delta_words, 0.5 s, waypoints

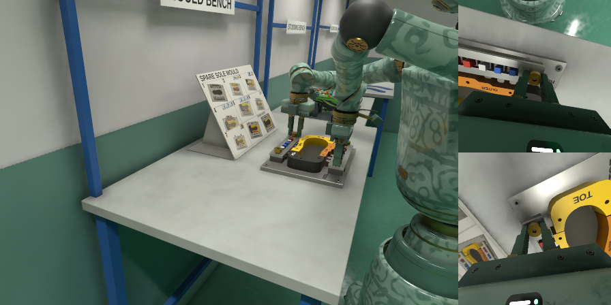R 256 351 1103, 0 100 0, 79 0 -61, 24. L 334 352 847, 0 100 0, -46 0 -89, 24. Base. Camera 409, 1 37 93, 100 -3 0

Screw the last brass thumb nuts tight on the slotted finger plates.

R up 6 tipaway 0 open 14 L up 4 cw 1 open 14 B500500500
